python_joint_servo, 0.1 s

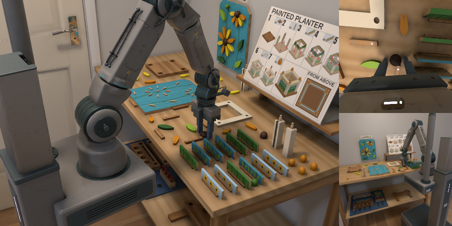R joints 6 29 9 123 -9 28 10, 474 10 19, 1 0 -100, 0 -100 0, 45. Torso joints 469. Base. Camera -302 -877 739, 50 72 -48, 82 -57 -1
arm.servo_j([0.112, 0.507, 0.159, 2.155, -0.160, 0.485, 0.167])
arm.gripper.move(0.045)
torso.move(0.469)
base.move(0.000, 0.000, 0.000)

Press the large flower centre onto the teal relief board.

arm.servo_j([0.110, 0.515, 0.156, 2.155, -0.163, 0.475, 0.169])
